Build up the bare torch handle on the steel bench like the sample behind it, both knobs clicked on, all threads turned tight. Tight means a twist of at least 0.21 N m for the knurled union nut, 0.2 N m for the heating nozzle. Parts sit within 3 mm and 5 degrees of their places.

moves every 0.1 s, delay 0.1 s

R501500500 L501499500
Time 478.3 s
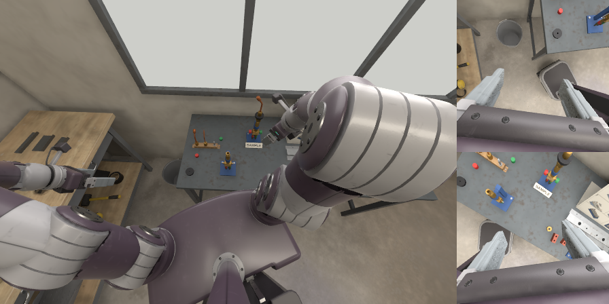C560 R546625344491593536577483562094e531531271 L382639306519592535594494466094e415538262

B502500495
B507499483
B514497467
B519495453
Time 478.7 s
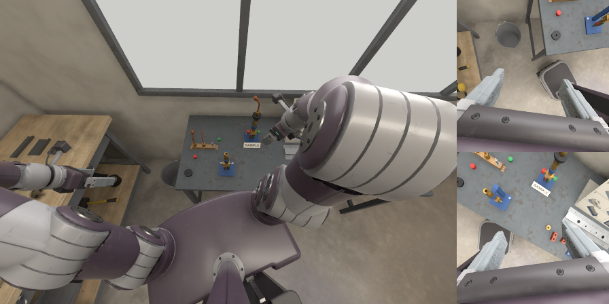C559 R546625345491593536577483562094e531531273 L382639306519591536594494466094e415538264

B524494443
R501501503 L501500503 B527493435
B528492433
B527493434
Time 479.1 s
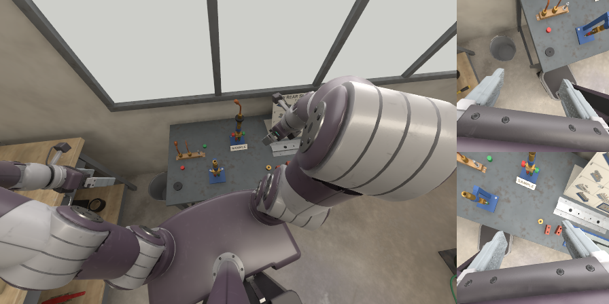C560 R546625344491593536577483562094e532531271 L383639306519592535594493466094e415538262

B524494441
B520495450
B515496464
B508498479
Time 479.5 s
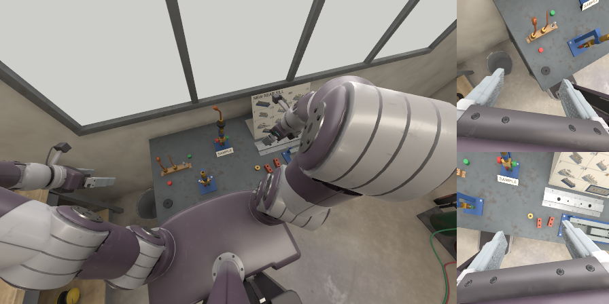C560 R546626344491593536577484562094e531531270 L382639305519592535594493466094e415538261

hold
hold
hold
hold
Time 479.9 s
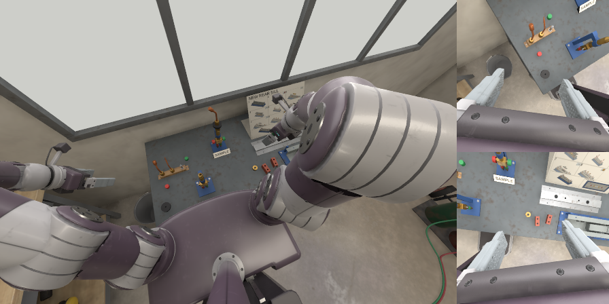C560 R546625344491593536577483562094e531531272 L382639306519592535594494466094e415538263

R500500502
hold
hold
hold
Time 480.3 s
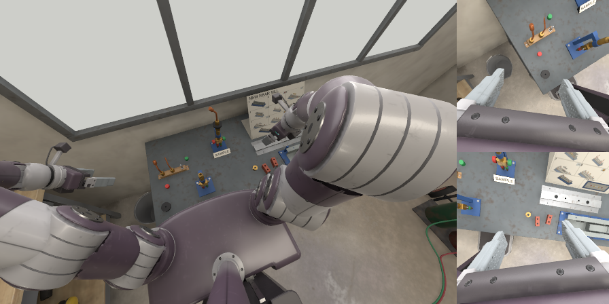C560 R546626344491593536577483562094e531531271 L382639306519592535594493466094e415538262

hold
R489508502500488496460
R475518505501475491460
R464527508502464487460
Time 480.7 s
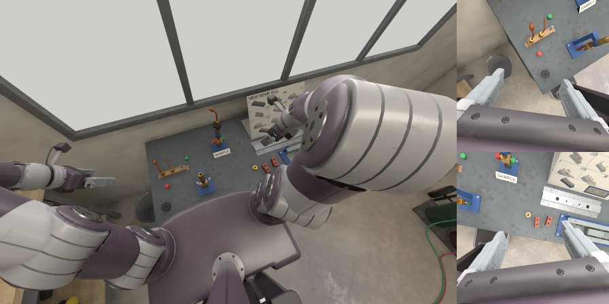C560 R540629346491593535563478575061e533531274 L382639306519592535594493466094e415538263

R458531509502457485500
R454533510503454485500
R453532510503455487500
R452532509503456488500
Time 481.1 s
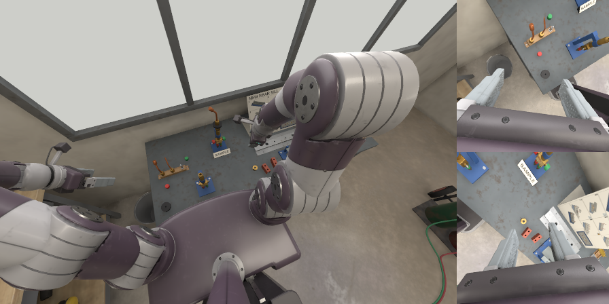C560 R521644350491595531498468595052e532533292 L382639306519592535594494466094e415538262

R451531509504456489500
R450531509505456490500
R449531509505458491500e472528526 Le500499500
R449531509504459492500e472532519 Le499499500
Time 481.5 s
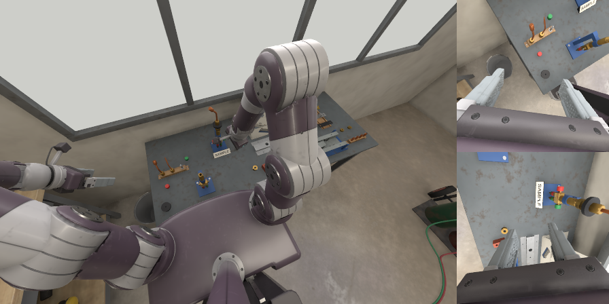C560 R501660355487595530436469571052e521542309 L382639306519592535594493466094e415538262

R449531508504460492500e472534516 Le499499500
R449531507505462493500
R449532507506462493500
R449532507506463494500e467535515 Le499500500
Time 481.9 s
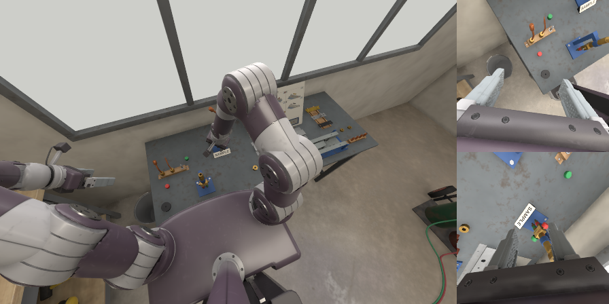C560 R479674360482595526405477520052e507557318 L382639306519592535594494466094e415538262

R450533508506463494500e466537515
R451533508506464494500e467537514 Le500500500
R451534508506465494500e467539513
R452534508506465494500e470542509 Le500500500
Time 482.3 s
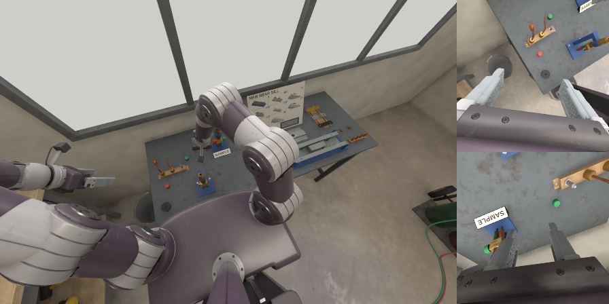C560 R458689364479595524406488467052e493573324 L383639306519592535594494466094e415538262

R454534508506466495500e473544507 Le499499500
R459533509506472496500
R466534509505478497500
R477530507503487499500
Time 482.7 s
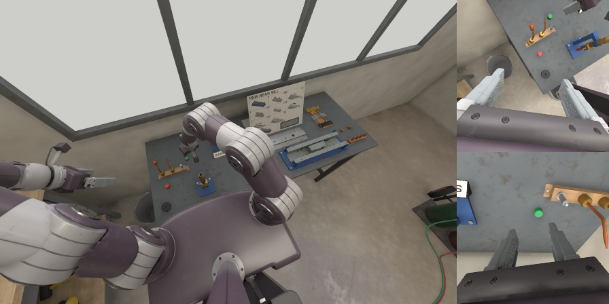C560 R440705368478595522428499430052e483593327 L383639305519592535594493466094e415538262

R488523505502494500500
R496512503
hold
R500499500
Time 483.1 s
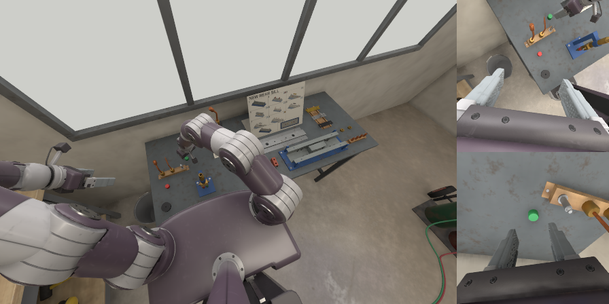C560 R437711369477595522432500426052e481600328 L383639305519592535594493466094e415538262

hold
R500501500
R499508501
R498515501
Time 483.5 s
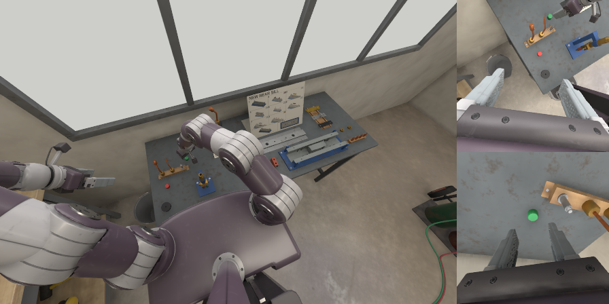C560 R436714370477595522432500427052e480602329 L383639306519592535594493466094e415538262

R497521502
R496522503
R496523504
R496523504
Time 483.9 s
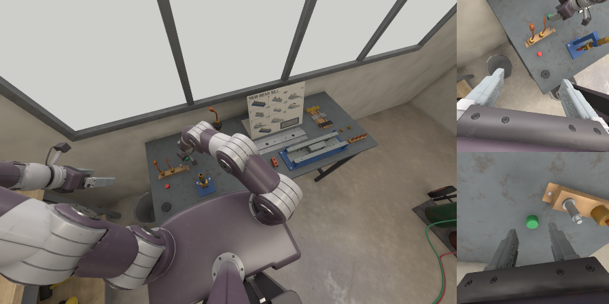C560 R434723371477595522432500426052e479614329 L383639305519592535594493466094e415538262

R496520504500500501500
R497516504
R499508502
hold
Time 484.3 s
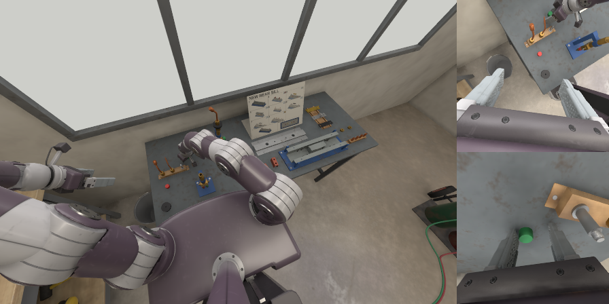C560 R432731373477595521432500426052e479623329 L383639305519592535594493466094e415538262

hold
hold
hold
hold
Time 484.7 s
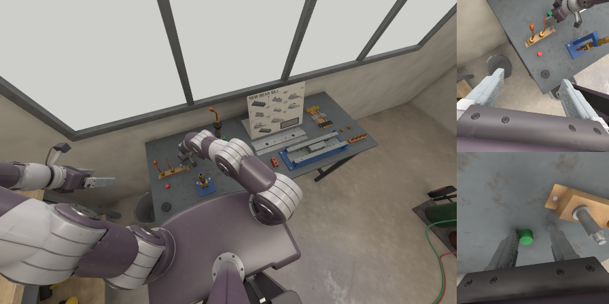C560 R432730373476595522432500426052e479623330 L383639305519592535594493466094e415538262

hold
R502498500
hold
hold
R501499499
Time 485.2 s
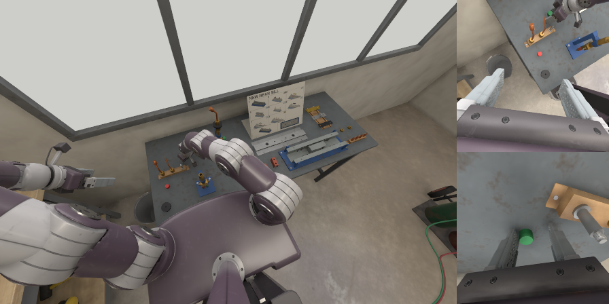C560 R432730373476595522432500426052e479622330 L383639305519592535594493466094e415538262

hold
R502499503
R503500510
R503500512
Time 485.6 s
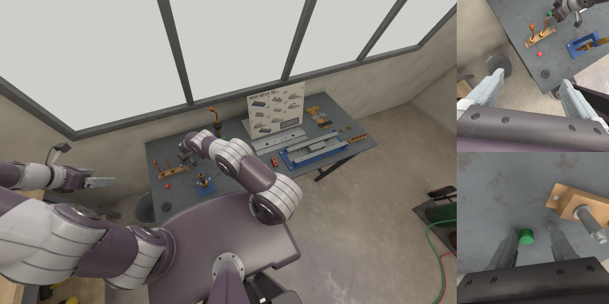C560 R433730374476595522432500426052e480624331 L383639305519592535594493466094e415538262

hold
hold
hold
hold
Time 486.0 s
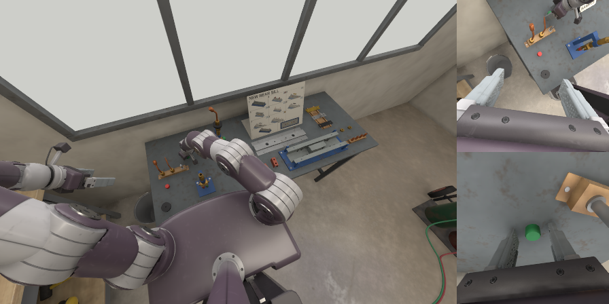C560 R433730377476595522432500426052e481624331 L383639305519592535594493466094e415538262

hold
R502499500500500500460
R502499500500500500460
R501499499500500500460
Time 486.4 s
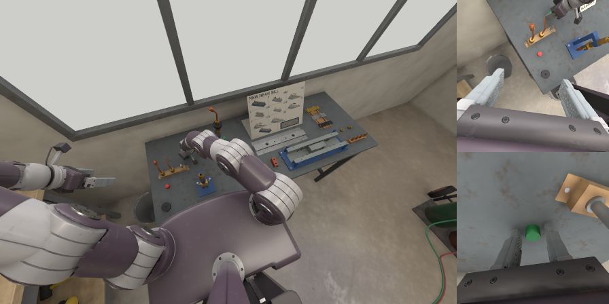C560 R433730377476595522432500426025e481624331 L383639305519592535594493466094e415538262

hold
hold
hold
hold
R501499500e496496504 Le500500501
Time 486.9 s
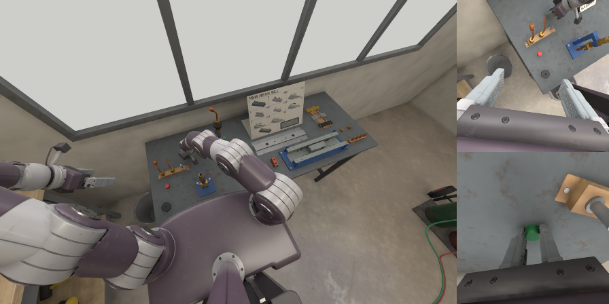C560 R433730377476595522432500426025e481624331 L383639305519592535594493466094e415538262

Re494493507 Le500500501
hold
Re496495504 Le499500500
hold
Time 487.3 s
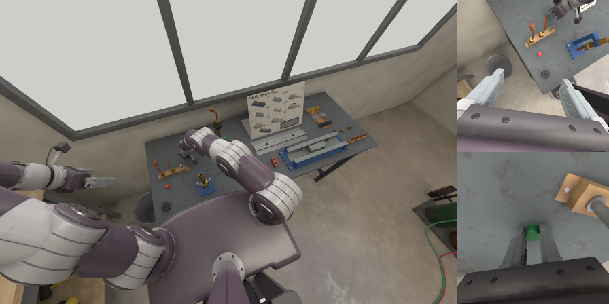C560 R433730377476595522432500426025e478622333 L383639305519592535594493466094e415538262

R502498499
R504490500501500501500
R507479501503501503500
R512478505506503504500e500470506
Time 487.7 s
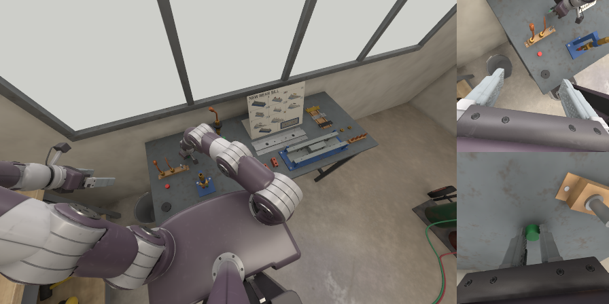C560 R435725377474593525431500427025e478615334 L383639305519592535594493466094e415538262

R513484503506503506500e501476507 Le499501501
R512489500505502508500
R513490502506502508500
R514490502507503507500
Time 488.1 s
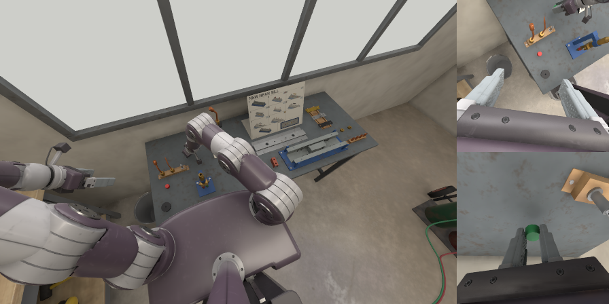C560 R439721378466588533429499430025e480607337 L383639305519592535594493466094e415538262

R517489502507503508500
R525489495502506515500
R535489483496510525500
R538490472487510530500
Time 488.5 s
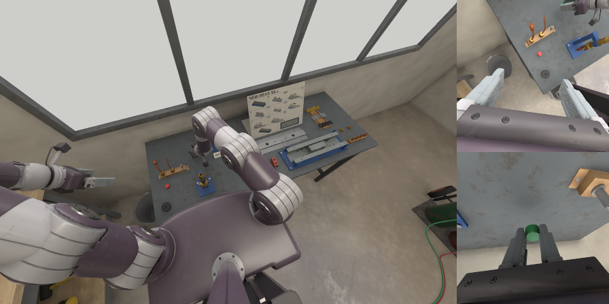C560 R453715374447575540424478439025e487603342 L383639305519592535594493466094e415538262

R535492464479509531500
R532495461474507529500
R530496460471505528500
R531495460470504527500
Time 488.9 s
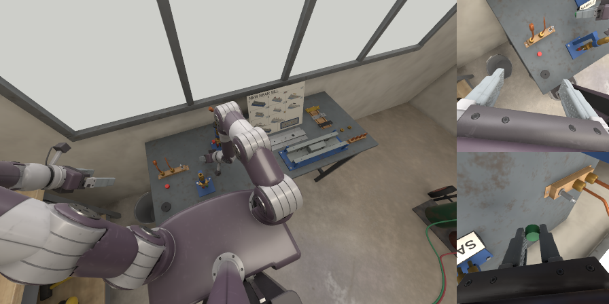C560 R464713359424561523436434461025e507609352 L382639305519592535594493466094e415538262

R532494460469503526500
R533494459468502526500
R532494461469501525500
R529494461470500523500
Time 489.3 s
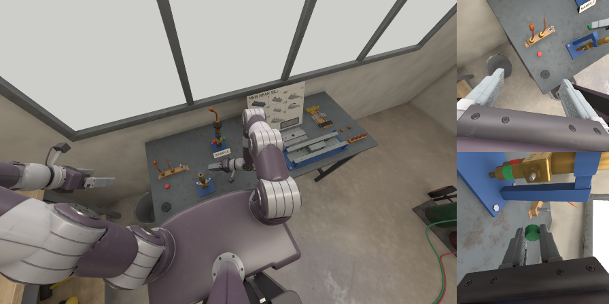C560 R478710342406533504467406503025e533624355 L382639305519592535594493466094e414538262

R523494463472498521500
R509496470479498515500
R494499480489498507500
R491501489496499502500
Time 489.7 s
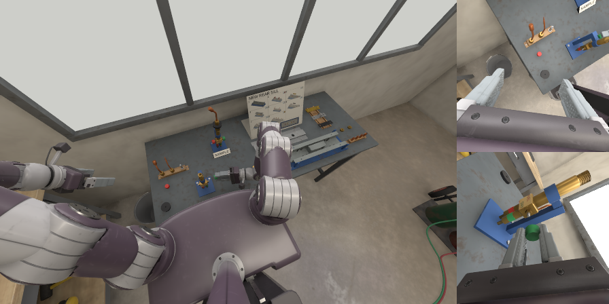C560 R481708329401511495488406532025e542636352 L382639306519592535594493466094e414538262

hold
R500500498
hold
hold
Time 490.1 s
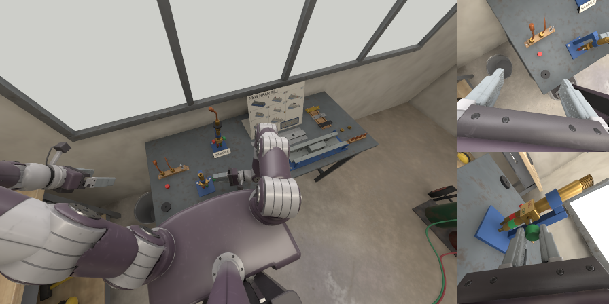C560 R481708329401511495488406532025e541636352 L382639306519592535594493466094e414538262

hold
R500500499
hold
R500500499
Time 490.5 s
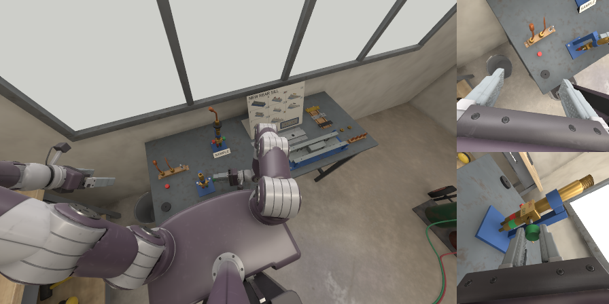C560 R480709329401511495488406532025e541637352 L382639306519592535594493466094e414538262

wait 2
R495500497
R491500495500499500500
R493500495
hold
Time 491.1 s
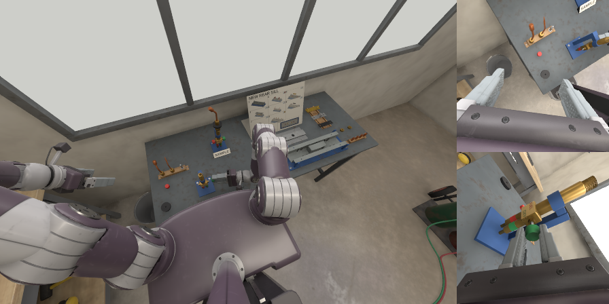C560 R478709328401511494488406532025e537637352 L382639306519592535594493466094e414538262

hold
hold
hold
hold
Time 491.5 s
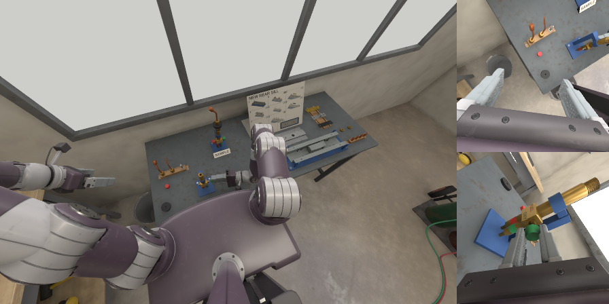C560 R478709327401511495488406532025e537637352 L382639306519592535594493466094e414538262

R499499499
R498499499
R498499498
hold
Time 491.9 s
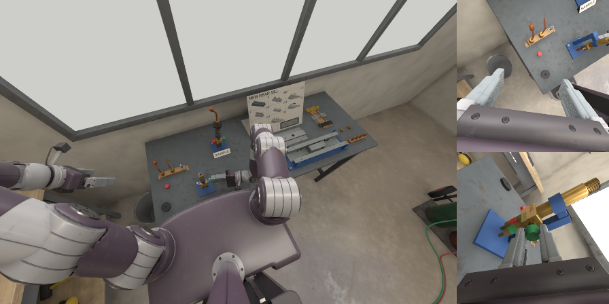C560 R477709327401511494488406532025e536637352 L382639306519592535594493466094e415538262

R499500500
R499500500
R499499499
R498499498
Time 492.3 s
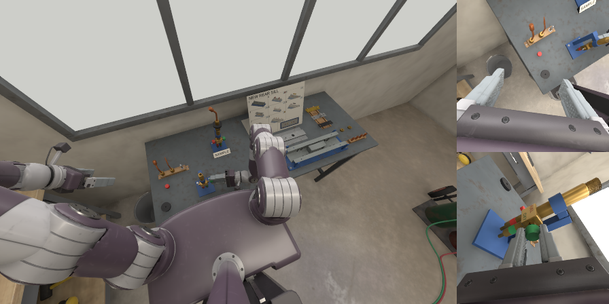C560 R476709327401511495488406532025e535637352 L382639306519592535594493466094e414538262

R497499498
R497499498
R497499498
R498500498
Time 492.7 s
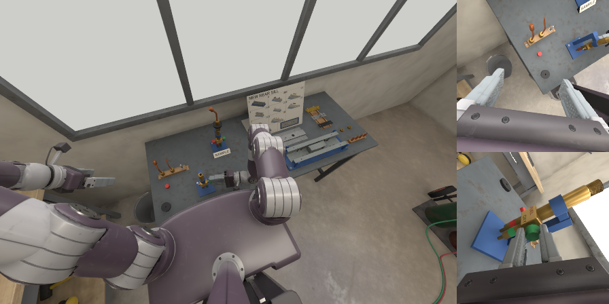C560 R475709327401511495488406532025e533637352 L382639306519592535594493466094e414538262

R501499499
R501499499
hold
hold
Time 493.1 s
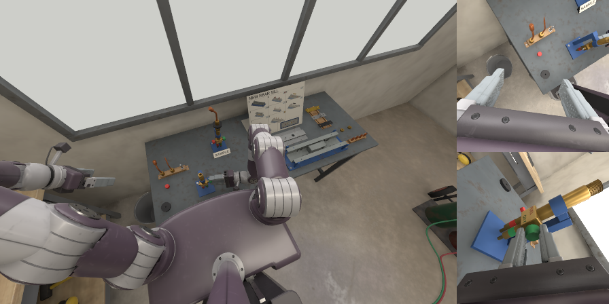C560 R475709327401511495488406532025e534637352 L382639306519592535594493466094e415538262

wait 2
R498500499
R497500498
R495500497
R494499497500500500500
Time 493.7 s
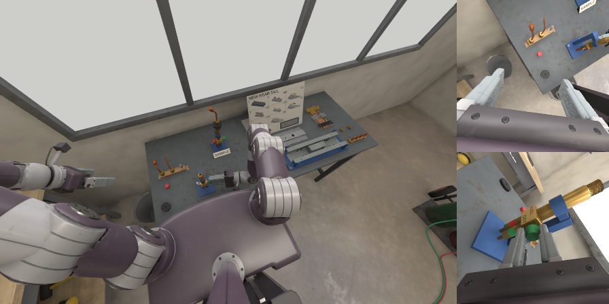C560 R475709326401511495488406532025e532638351 L382639306519592535594494466094e414538262

R492499496
R490499495
R489499495
R487499494
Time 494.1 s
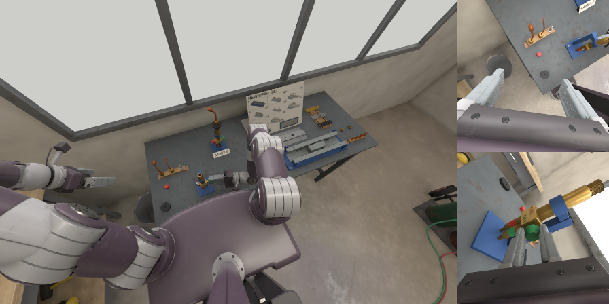C560 R473709326401511496488406532025e530637351 L382639305519592535594494466094e412538262

hold
hold
hold
hold
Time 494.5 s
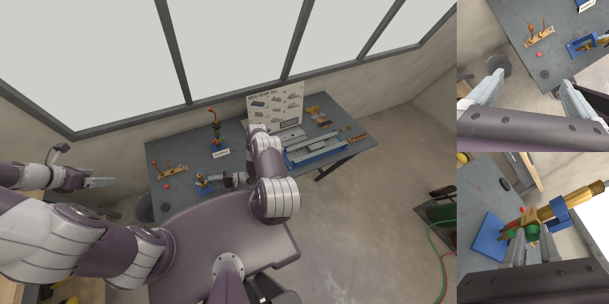C560 R473709326401511496488406532025e529637351 L381639305519592535594494466094e412538262

R492500496
R496500498
R500500499
R502500500
R503500500
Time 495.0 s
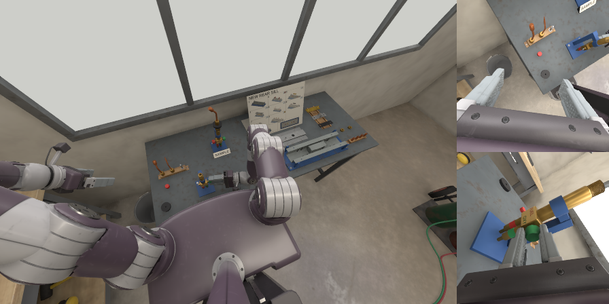C560 R475709327401511495488406532025e534638352 L383639306519592535594493466094e415538262

hold
hold
R502499500
hold
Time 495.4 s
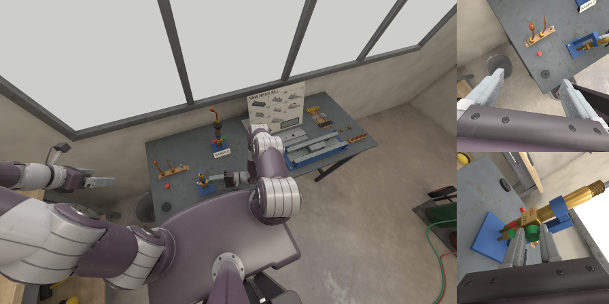C560 R475709326401511495488406532025e533637352 L383639306519592535594493466094e415538262

hold
hold
R503499500500500501520
hold
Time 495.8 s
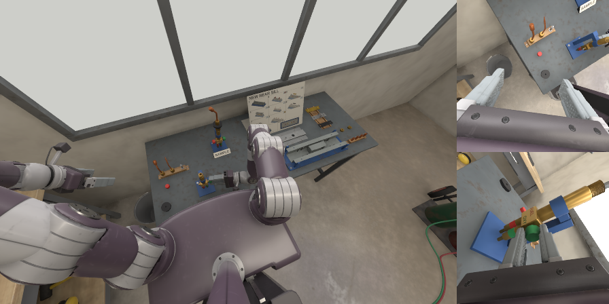C560 R475709326401511495488406532037e533637352 L383639306519592535594493466094e415538262

hold
hold
hold
hold
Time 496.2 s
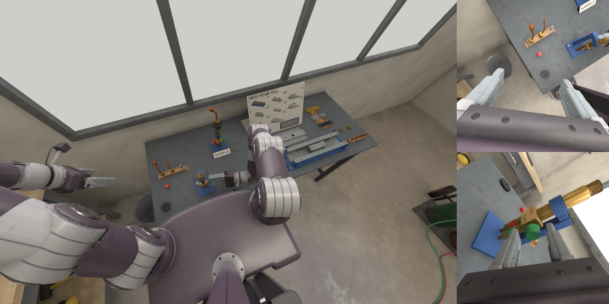C560 R475709326401510495488406532045e534638351 L382639306519592535594493466094e414538262

hold
hold
R500499499
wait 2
R513500504500500499500 L501509506498508507460
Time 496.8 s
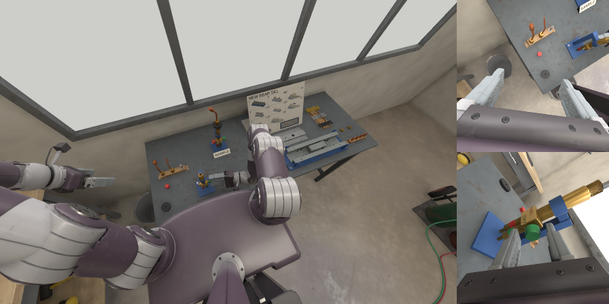C560 R475709326401510495488406532045e533638351 L382639306519592535594493466094e414538262

R525500509502501498500 L503519513495518514460
R531499513508503492500 L506528517493526518470
R531498515514505485500 L507535519493533521500
R528497514518505478500 L510541517494538521500
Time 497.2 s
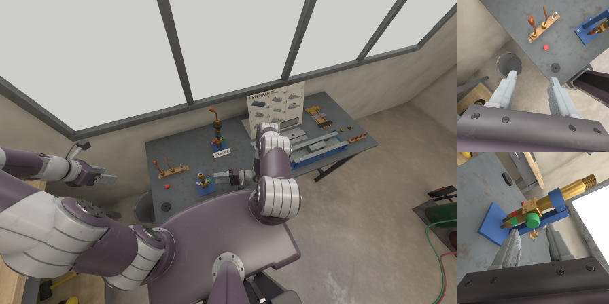C560 R485709331402520500481405525045e548630352 L383649312508597523579508439052e414542272

R525496513521505473500 L513544514495541520500
R523495512521504470500 L516545510497543517500
R523495511519502469500 L520545507497543514500
R521496508513500474500 L518538504498536511500
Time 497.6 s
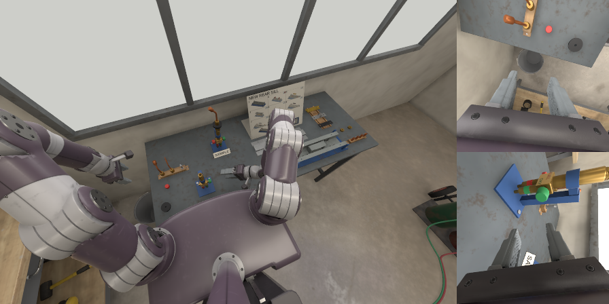C560 R498707338421559520440420498045e550610353 L391672319491598516516517403052e413552288

R517497506509500479500 L515529502499528508500
R516497506508500480500 L514526500500525506500
R517496506507499479500 L515527500500527506500
R519496507507498475500 L519532500500531507500
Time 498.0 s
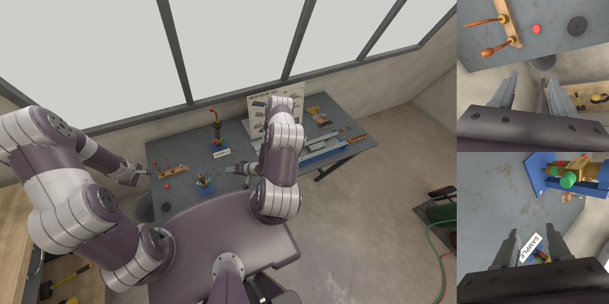C560 R504706340440575527421440490045e542598352 L396683319487597518478515404052e414562294

R521495509506497472500 L521537500500534507500
R523494508504496471500 L521540500499536508500
R524493508502495471500 L522541500499538509500
R520494506500496476500 L520541501500534509500
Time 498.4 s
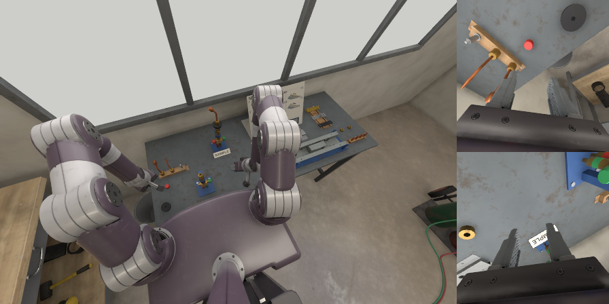C560 R514704344473591531404478482045e526584348 L405701320487596524431508428052e415578305

R515495504499498482500 L516540502500528507500
R509496502499499489500 L510535503500519505500
R503498500500499495500 L503526504500509502500
L500515503
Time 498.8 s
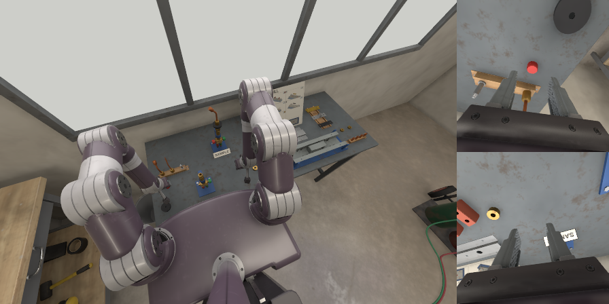C560 R519702346493595529402499478045e520580346 L411717322487595528409500458052e417595310

hold
L500500499
hold
hold
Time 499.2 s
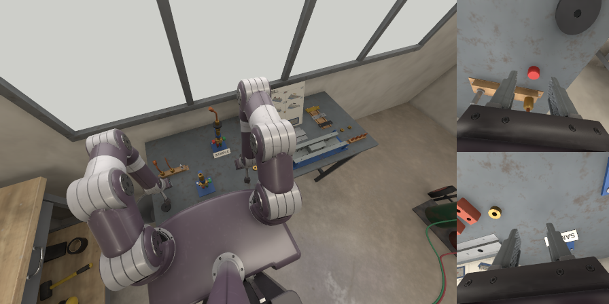C560 R519702346493595529402500478045e519580346 L411720323487595528409500459052e416596311

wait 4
L500499499
L499498499
hold
hold
